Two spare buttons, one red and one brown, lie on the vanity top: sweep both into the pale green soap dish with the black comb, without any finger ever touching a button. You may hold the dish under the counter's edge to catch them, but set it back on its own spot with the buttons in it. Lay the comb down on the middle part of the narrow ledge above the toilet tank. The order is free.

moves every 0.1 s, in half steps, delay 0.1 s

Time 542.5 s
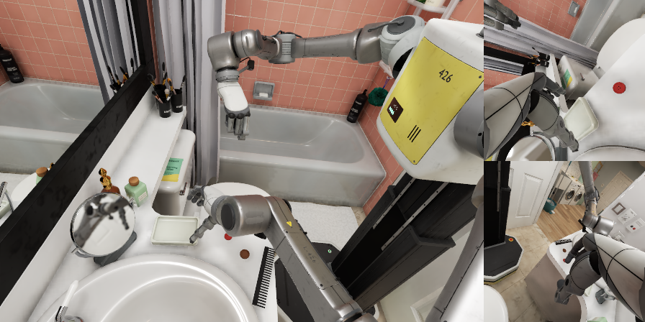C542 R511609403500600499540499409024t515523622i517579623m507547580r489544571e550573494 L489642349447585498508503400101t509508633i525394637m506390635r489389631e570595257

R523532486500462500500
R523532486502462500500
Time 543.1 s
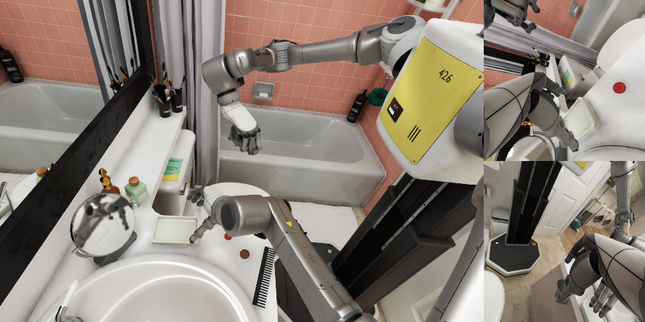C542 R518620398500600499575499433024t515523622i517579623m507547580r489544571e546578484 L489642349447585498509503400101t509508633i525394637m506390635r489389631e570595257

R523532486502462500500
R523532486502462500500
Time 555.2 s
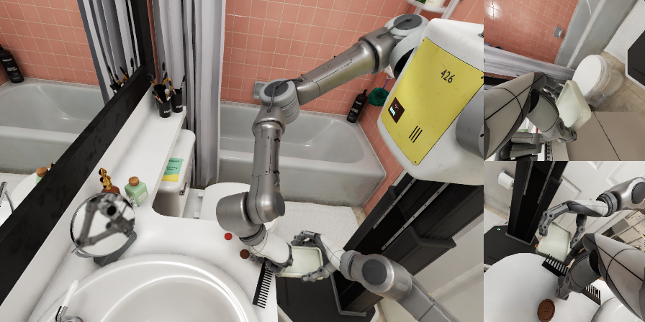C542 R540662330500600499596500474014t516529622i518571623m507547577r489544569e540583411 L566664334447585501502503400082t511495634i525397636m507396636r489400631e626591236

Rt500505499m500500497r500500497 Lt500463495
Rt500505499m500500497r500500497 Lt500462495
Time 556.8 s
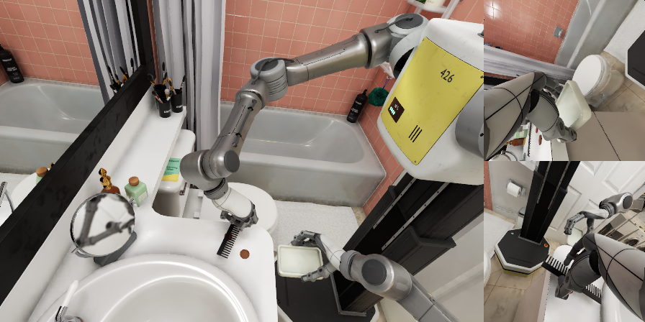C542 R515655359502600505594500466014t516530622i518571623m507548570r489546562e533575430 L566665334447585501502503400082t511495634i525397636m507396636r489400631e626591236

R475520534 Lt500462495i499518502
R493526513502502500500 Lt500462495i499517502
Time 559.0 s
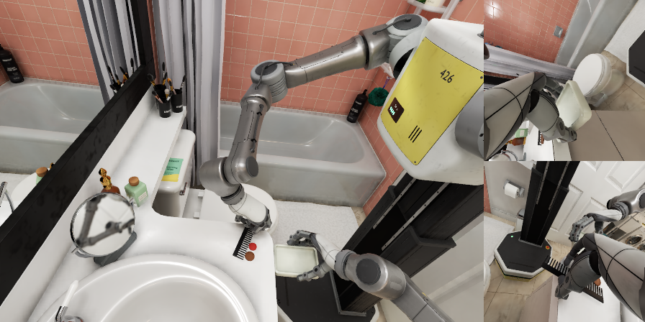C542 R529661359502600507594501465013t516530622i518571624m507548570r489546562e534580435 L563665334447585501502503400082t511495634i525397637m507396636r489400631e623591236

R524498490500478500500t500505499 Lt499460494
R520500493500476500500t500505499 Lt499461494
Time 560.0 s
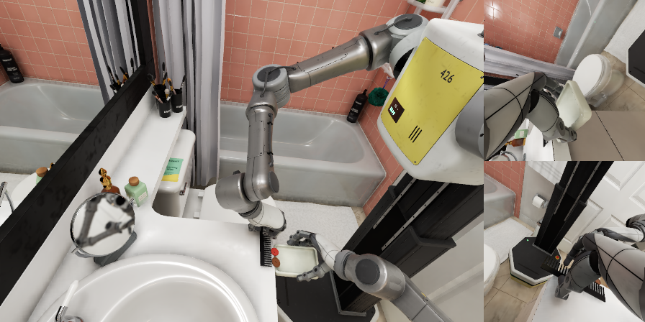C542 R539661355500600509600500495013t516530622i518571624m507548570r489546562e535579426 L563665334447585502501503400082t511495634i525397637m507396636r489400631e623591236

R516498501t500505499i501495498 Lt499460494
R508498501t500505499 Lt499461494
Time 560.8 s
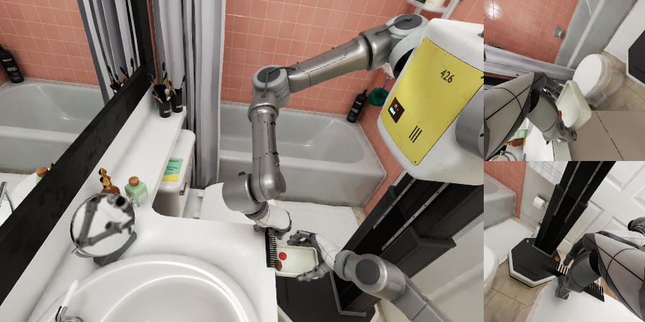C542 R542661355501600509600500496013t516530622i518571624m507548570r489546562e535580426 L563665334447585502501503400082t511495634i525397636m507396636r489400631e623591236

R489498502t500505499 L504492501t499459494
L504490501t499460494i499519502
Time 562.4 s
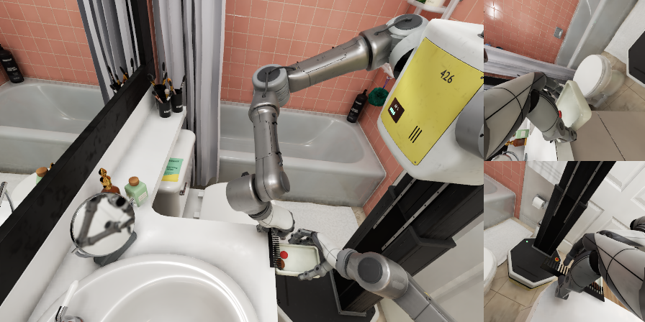C542 R544661355501600509600500496013t516530622i518571624m507548570r489546562e535580427 L563663335447585502501503400082t511495634i525397636m507396636r489400631e622590236

R485500503 L502498502499500504500t499460494
R493498503 L504498503497500507500t499460494i499519502
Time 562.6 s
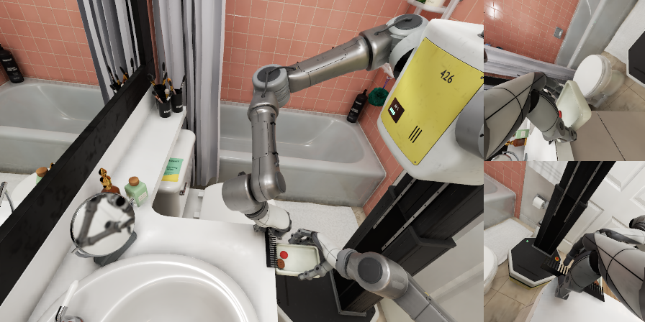C542 R542661355501600508600500496013t516530622i518571624m507548570r489546562e535580426 L563663335447585502501503400082t511495634i525397636m507396636r489400631e622590236

L504498503494500511500t499460494
L504498503494500511500t499460494
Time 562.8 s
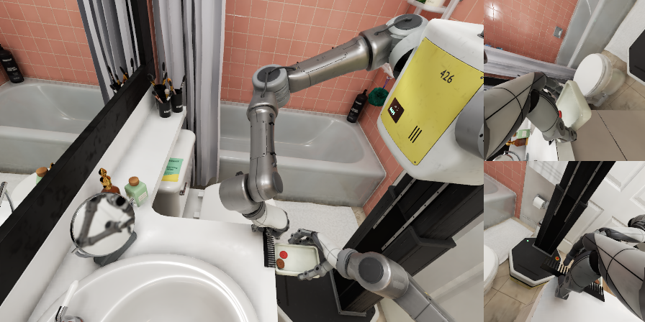C542 R541661355501600509600500496013t516530622i518571624m507548570r489546562e535579426 L563663334445584501501502400082t511495634i525397636m507396636r489400631e624591236

R508498501 Lt499460494
R520498502 L504498501497500504500t499459493
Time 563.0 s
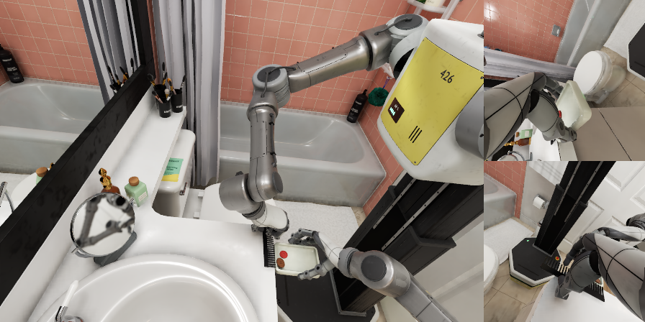C542 R541661355501600509600500496013t516530622i518571624m507548570r489546562e535579426 L563663335442581499501500400082t511495634i525397637m507396636r489400631e626592237

R526498501 Lt499458493i499520501
R528498501 Lt499458493
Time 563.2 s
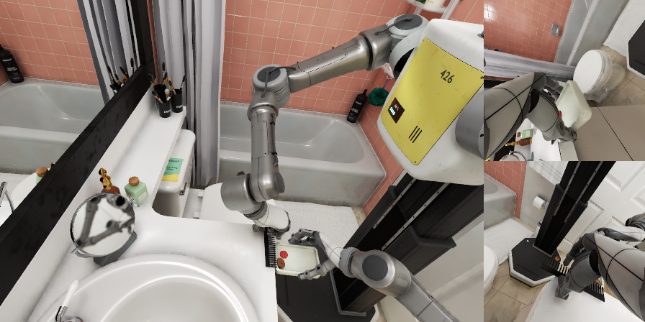C542 R542661355501600508600500496013t516530622i518571624m507548570r489546562e535580426 L563663334441581499501499400082t511495634i525397637m507396636r489400631e626592237

R522500502 Lt499459493
Lt499459494
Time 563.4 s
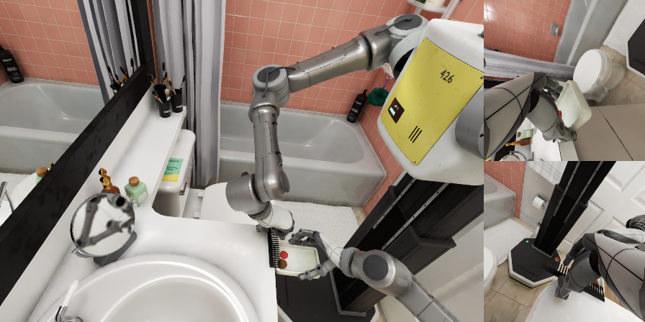C542 R545661355500600509600500496013t516530622i518571624m507548570r489546562e535580427 L563663334441581498501498400082t511495634i525397636m507396636r489400631e627592237

R504498501 L502498502t499460494i499519502
Lt498461494
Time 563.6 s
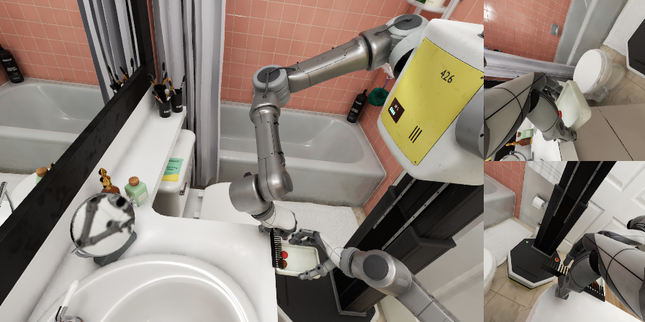C542 R546661355500600509600500496013t516530622i518571624m507548570r489546562e535580427 L563663334441581498501499400082t511495634i525397636m507396636r489400631e626592237

Lt498461494
R501490506500502500500 Lt498461494
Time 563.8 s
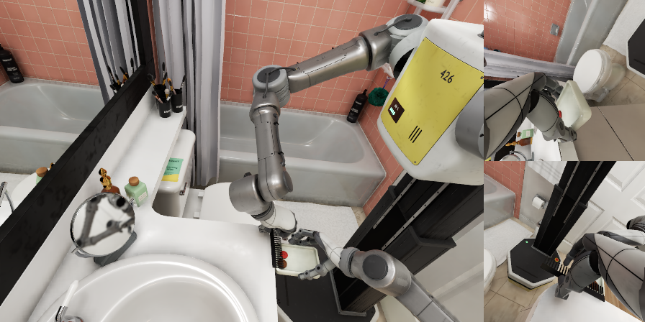C542 R546661355500600509600500496013t516530622i518571624m507548570r489546562e535580427 L563663334441581498501499400082t511495634i525397637m507396636r489400631e626593237

R498474510500506500500 Lt498460494
R490458519500514500500e484470530 Lt499459494
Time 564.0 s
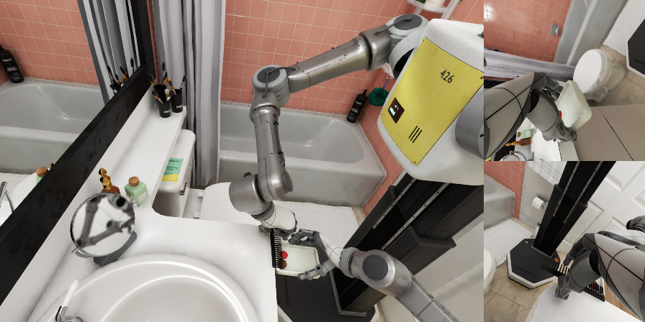C542 R546661355501600509600500496013t516530622i518571624m507548570r489546562e535580428 L563663334441581498501499400082t511495634i525397637m507396636r489400631e626593237

R482444529500524500500 Lt498459493
R472446540500530502500 Lt498459493
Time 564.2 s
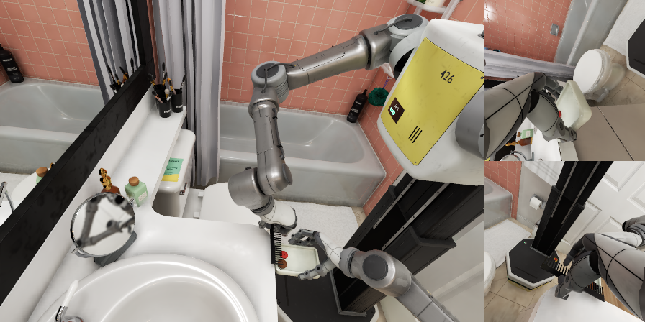C542 R545657357501600509600500491013t516530622i518571624m507548570r489546562e533577431 L563663334441581498501499400082t511495634i525397637m507396636r489400631e626593237

R464466542498536502500 Lt498459493i499520501
R459484543498538500500 Lt498459493
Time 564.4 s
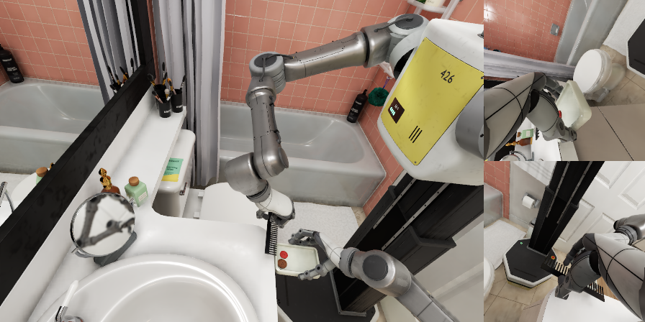C542 R542651360501600508598501481013t516530622i518571624m507548570r489546562e532573438 L563663334441581498501499400082t511495634i525397637m507396636r489400631e626592237

R457492543500538500500 Lt498459493
R458494541500538502500 Lt498460494i499519502
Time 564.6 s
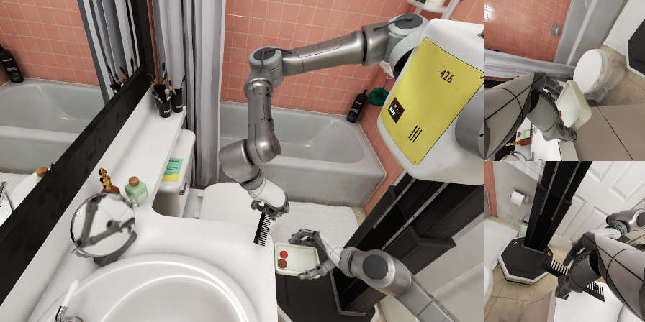C542 R538649365502600507594501467013t516530622i518571624m507548570r489546562e532573446 L563663335441581498501499400082t511495634i525397636m507396636r489400631e627592237

R458492539498538502500 Lt498462494i499518501m499518499
R460492541498538502500 L504492503t498464495i499516501
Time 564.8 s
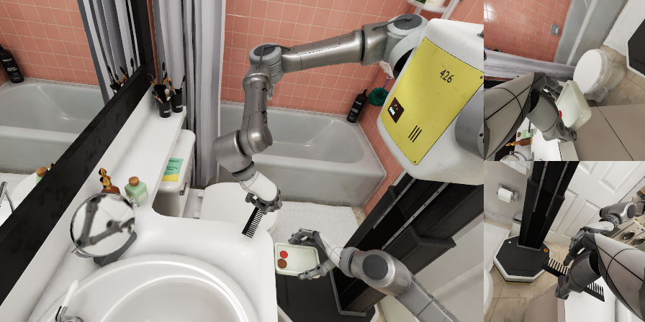C542 R533648369502600507589501454013t516530622i518571624m507548570r489546562e532572453 L563663334441581498501499400082t511495634i525397636m507396636r489400631e627592237

R459492543498538502500 L504482503t497465495m499517499
R457492543497538504500e512488557 L504466501t497466496i500515502
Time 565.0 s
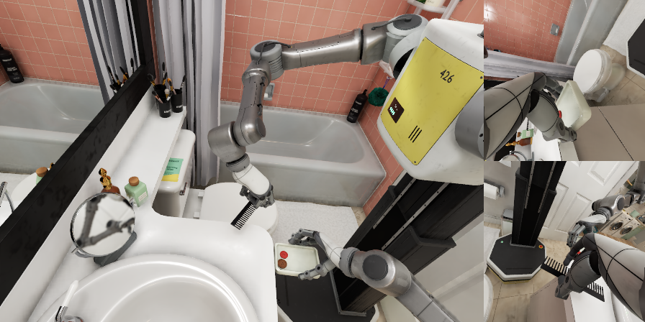C542 R529648373503600506581501442013t516530622i518571624m507548570r489546562e533572459 L563662334441581498501499400082t511495634i525397636m507396636r489400631e627592237

R458492541499538504500 L506448501t497468497i500514502
R458492541500538502500 L506438501t497467496
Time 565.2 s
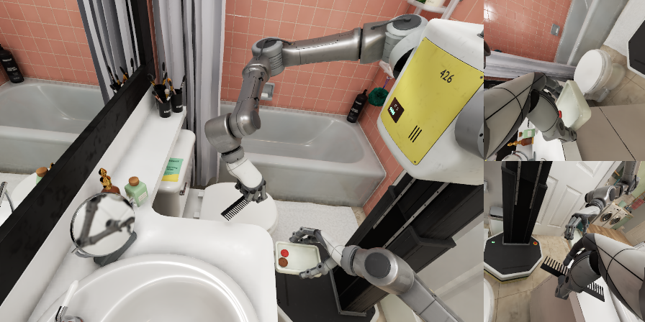C542 R524647377503600505573501431013t516530622i518571624m507548570r489546562e535571465 L563659334441581498501499400082t511495634i525397636m507396636r489400631e626591236

R460492541498538502500 L504432503t497464495i499516501
R460494541498538502500 L480442507500498500500t498460494i499518501m499518499
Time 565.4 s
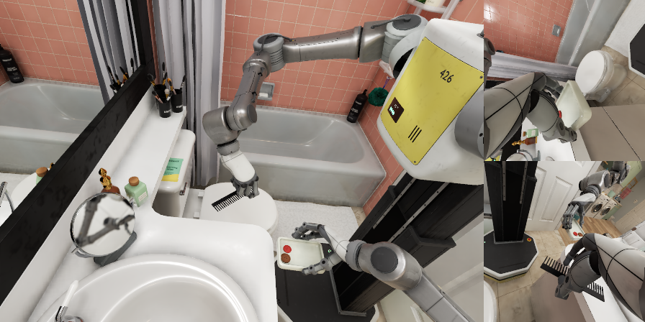C542 R519646381503600505562502422013t516530622i518571624m507548570r489546562e536569471 L564653334441581498501499400082t511495634i526397637m507396636r489400631e624587234

R458492541497538504500 L444460514500498498500t498460494i499519501
R457492543497538504500 L415482517502498498500t498460494i499518502
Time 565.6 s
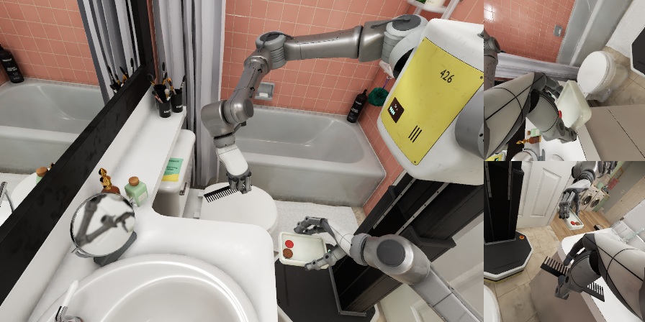C542 R515646385503600504550502414013t516530622i518571624m507548570r489546562e538569476 L562647335441581498501499400082t511495634i526397636m507396636r489400631e621584233

R457494543498538502500e517488540 L403492518502498498500t498461494
R458494541500538502500 L403498520502496498500t498462495i499517502
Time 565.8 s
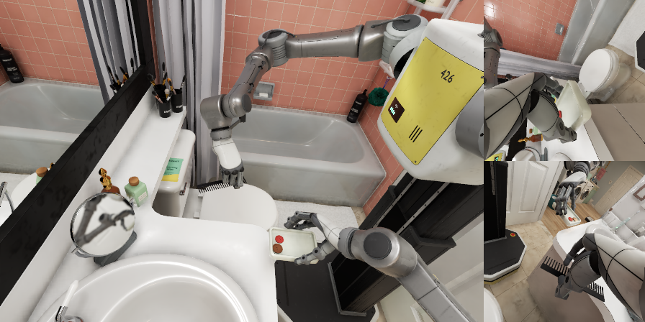C542 R510645389502600503538501407013t516530622i518571624m507548570r489546562e540568481 L553645336442581498502499400082t511495634i526397636m507396636r489400631e612585234

R458492541499538504500 L403498520t498462494
R460494539499538504500 L405498519502498498500t498461494i499518501
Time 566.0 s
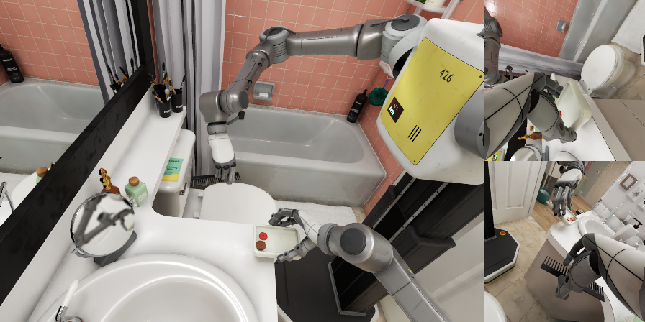C542 R505644394503600502524501403013t516530622i518571624m507548570r489546562e542567485 L543645338443582498503500400082t511495634i526397637m507396636r489400631e603586236

R458494539498538502500 L405496521502498498500t498460494i499519501e412492526
R456496539498538502500 L403498520500496498500t498460494
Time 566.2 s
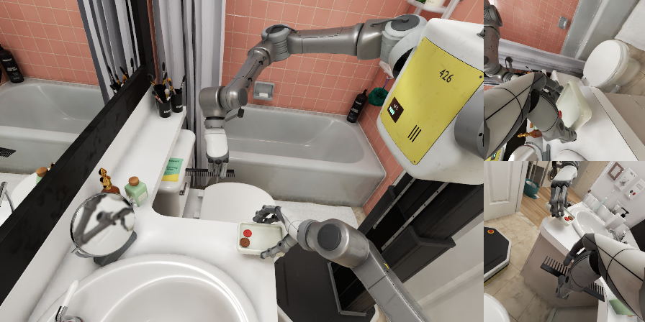C542 R500644397502600501511501401013t516530622i518571624m507548570r489546562e544566488 L532645340443582498504501400082t511495634i526397637m507396636r489400631e594586238

R454498538500538502500 L401498520500496498500t498461494i499518501
R454500538500538502500 L401498518502498498500t498461494
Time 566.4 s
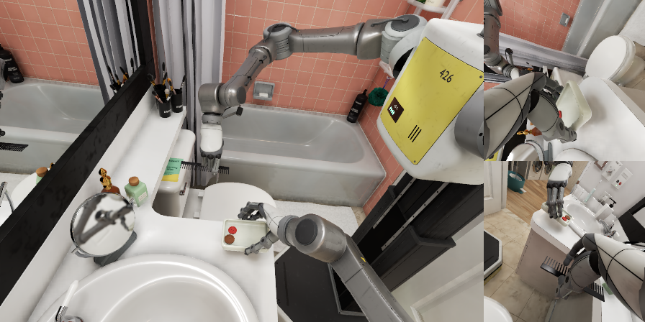C542 R495644401502600500497500400013t516530622i518571624m507548570r489546562e545566491 L522646342444583498505501400082t511495634i526397636m507396636r489400631e585585241

R455500536500538502500 L403498518502498498500t498462495i499517502
R455498536500538502500 L405498519502498498500t498462495
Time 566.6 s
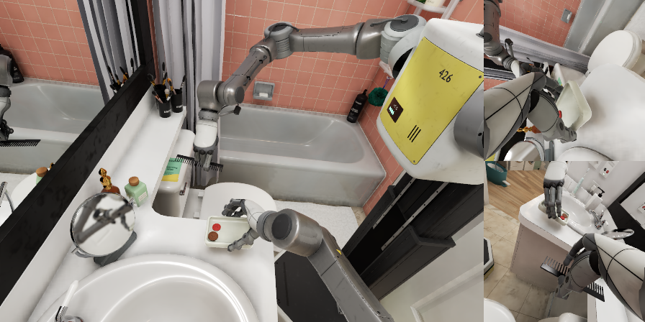C542 R490644405502600500483501402013t516530622i518571624m507548570r489546562e546566493 L511646344445584498506501400082t511495634i526397636m507396636r489400631e577584245

R453498536500538502500 L403496518502496498500t498463495i499516502m499517499
R453500536500538502500e504504503 L405498519t498462494i499517501m499518499
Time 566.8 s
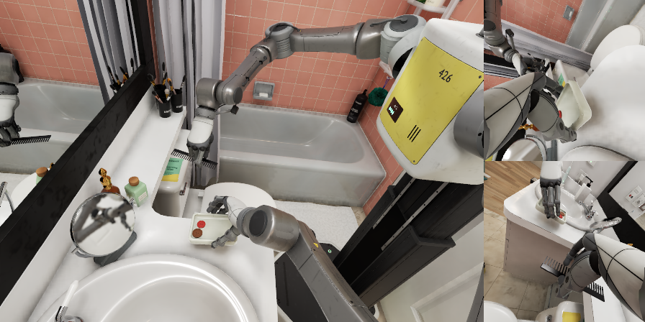C542 R485644409502600500469500405013t516530622i518571624m507548570r489546562e547566494 L500646346446584498507502400082t511495634i526397637m507396636r489400631e570583249

R453502534500538502500e504508501 L407502517502498500500t498461494i499518501
R451504534500538502500e503514496 L424512514502498500500t498460494
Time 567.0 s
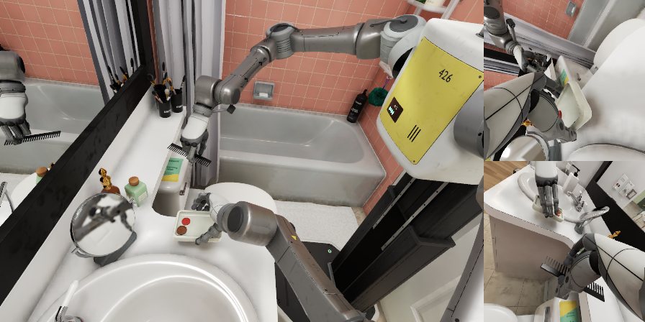C542 R479644413502600499456500410013t516530622i518571624m507548570r489546562e548566495 L490646348447585498508502400082t511495634i526397637m507396636r489400631e563581253

R451504532500538500500e501518492 L448526508t498461494
R451502532500540500500e498520487 L471536503500498500500t498462494
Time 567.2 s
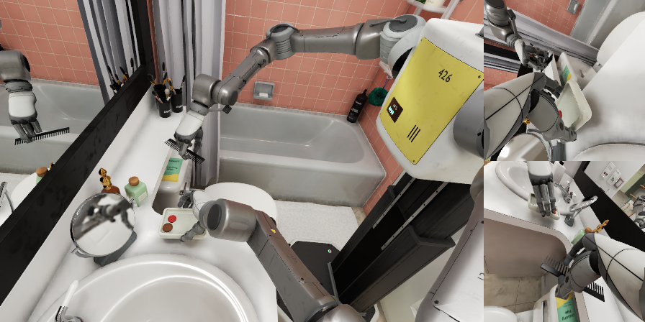C542 R474645416502600499444500417013t516530622i518571624m507548570r489546562e549567495 L481648349447585498509503400082t511495634i526397636m507396636r489400631e557580257

R451502532500540502500e497522485 L486540499t498462495i499517502
R451504532500538502500 L496532499t498463495
